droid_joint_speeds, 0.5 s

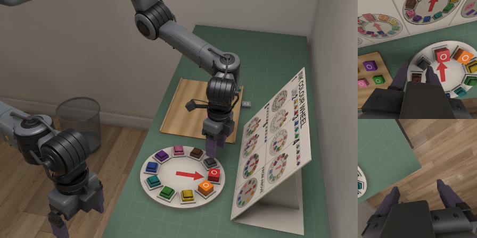R joints -14 -1 3 112 -1 -98 -2, 349 -259 957, 0 0 -100, 0 -100 0, 94. L joints 13 13 -14 73 -63 -73 70, 439 205 870, 0 0 -100, -6 -100 0, 46. Torso joints 643. Base. Camera 790 -589 1641, -41 68 -61, 85 53 2

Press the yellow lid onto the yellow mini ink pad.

[0.00, 0.00, 0.00, 0.00, 0.00, 0.00, 0.00, 0.00, -0.25, 0.23, 0.49, 0.13, -0.23, 0.13, 0.10, 0.51, 0.000, 0.000, 0.000, 0.000]
